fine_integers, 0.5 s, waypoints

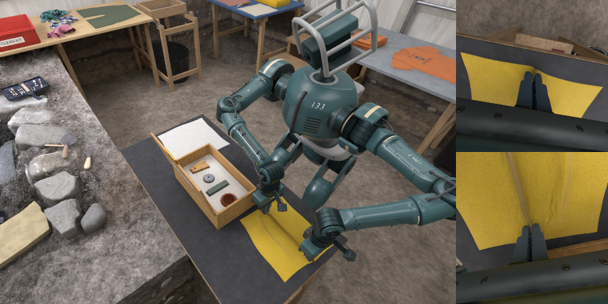R 409 136 14, 0 1 -100, 100 -5 0, 3. L 415 349 14, 2 -1 -100, 100 -5 2, 3. Base. Camera 837 462 837, -43 -56 -71, -79 62 0
40908,13581,1376,-22676,-21672,-92,310,41497,34880,1396,22604,21597,127,257,0,0,0

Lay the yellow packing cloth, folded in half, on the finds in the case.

41077,13619,4947,-22710,-21698,-65,51,41603,34817,5033,22582,21576,151,436,-11,-1,1
